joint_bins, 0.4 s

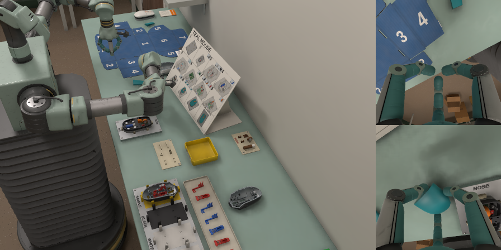R joints 86 7 -96 88 -126 98 9, 491 45 35, 4 2 -100, -74 -67 -5, 57, tips 0 -30 147, 15 11 148, -54 29 146. L joints 113 74 -110 124 -118 107 -80, 373 374 131, 0 -1 -100, -8 -100 1, 14, tips 0 15 132, 13 -8 132, -13 -7 133. Torso joints 311. Base. Camera 185 -1222 1175, 25 67 -70, 94 -33 1

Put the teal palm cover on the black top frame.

135 143 135 162 126 141 163 78 128 127 127 130 126 127 128 128 128 128 128 128 128 128 128 128 26 128 128 128 128 128 128 128 128 128 128 128 128 128
